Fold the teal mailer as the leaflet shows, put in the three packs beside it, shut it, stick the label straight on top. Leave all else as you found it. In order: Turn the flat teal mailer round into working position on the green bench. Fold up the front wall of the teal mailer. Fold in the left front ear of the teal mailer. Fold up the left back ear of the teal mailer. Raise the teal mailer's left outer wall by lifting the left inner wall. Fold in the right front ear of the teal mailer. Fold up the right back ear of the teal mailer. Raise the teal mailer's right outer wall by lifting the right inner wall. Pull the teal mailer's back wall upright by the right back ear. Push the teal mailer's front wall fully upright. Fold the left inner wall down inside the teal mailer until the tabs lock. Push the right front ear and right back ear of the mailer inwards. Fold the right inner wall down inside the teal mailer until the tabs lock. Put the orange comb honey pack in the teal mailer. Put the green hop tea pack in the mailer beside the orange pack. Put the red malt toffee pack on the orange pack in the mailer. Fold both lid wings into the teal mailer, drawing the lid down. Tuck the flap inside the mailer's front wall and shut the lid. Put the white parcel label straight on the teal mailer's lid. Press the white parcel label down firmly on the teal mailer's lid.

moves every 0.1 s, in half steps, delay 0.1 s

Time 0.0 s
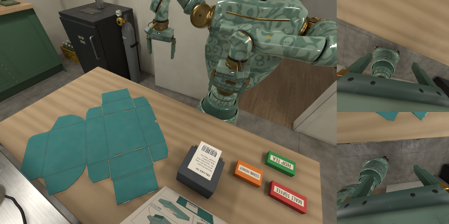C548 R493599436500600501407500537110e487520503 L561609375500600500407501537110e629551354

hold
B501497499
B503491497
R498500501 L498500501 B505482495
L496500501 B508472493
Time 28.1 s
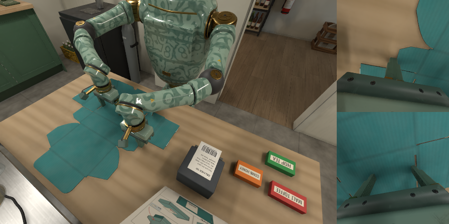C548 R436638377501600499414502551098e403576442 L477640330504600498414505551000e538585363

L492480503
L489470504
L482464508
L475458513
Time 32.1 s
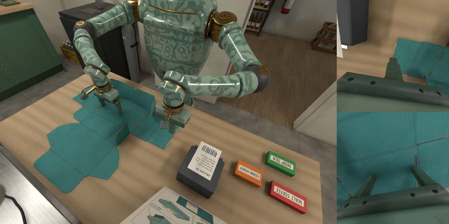C548 R436638377501600499414502551099e403576442 L509628337502600498414503551000e574579359

L516562497e513538513
L502550499
L494534502
L487516505
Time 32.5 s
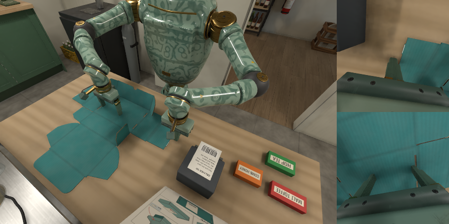C548 R436638377501600499414502551099e403576442 L512640338503600498414503551000e578586362

L484504508
L486496507500500500500
L491486503
L492474501
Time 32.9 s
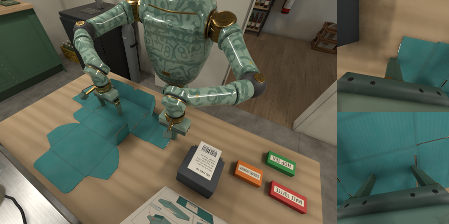C548 R436638377501600499414502551098e403576442 L509639339503600498414504551000e576587361

L489466504
L482460508
L473456514502500506500
L462456519506500513500
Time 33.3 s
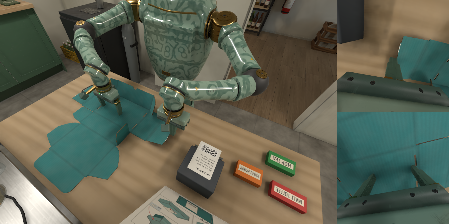C548 R436638377501600499414502551098e403576442 L508631340504600498414504551000e575583360

L453462525511502519500
L447472529514502523500
L441484531514500523500
L440498534514500523500
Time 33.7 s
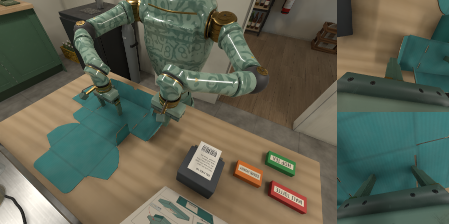C548 R436638377501600499414502551099e403576442 L499623345491599505415489551000e573579359

L443506530514500521500
L453508525514500521500e489532506
L466494518512500521500
L492472503511500519500
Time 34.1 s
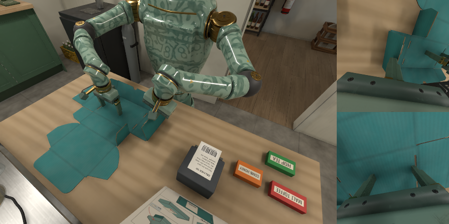C548 R436638377501600499414502551099e403576442 L488622352475596514418471549000e570584360

L515460488510500516500
L517472488
L506490494503502503500
hold
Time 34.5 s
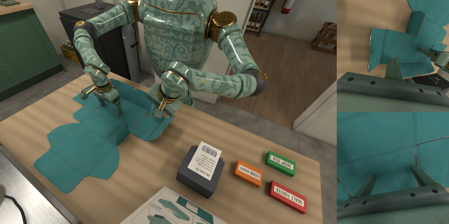C548 R436638377501600499414502551099e403576442 L490616351467592519421461547000e574583360

L499502496500500500500
hold
hold
L526502483508500510540
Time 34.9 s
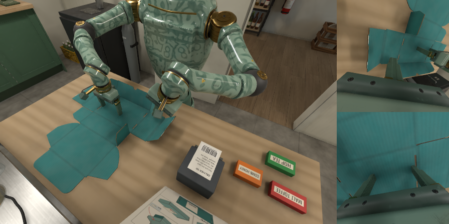C548 R436638377501600499414502551099e403576442 L490616351466592520421461547000e574583360

L552504467513500519540
L559518463512500521540
L546534469510500516511
L518544485505500509500
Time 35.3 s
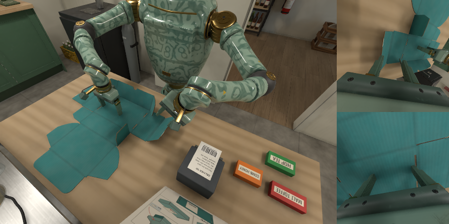C548 R436638377501600499414502551099e403576442 L500618345455586526427448544050e584586363

L491548503
L475550513
L472546512
L485528505
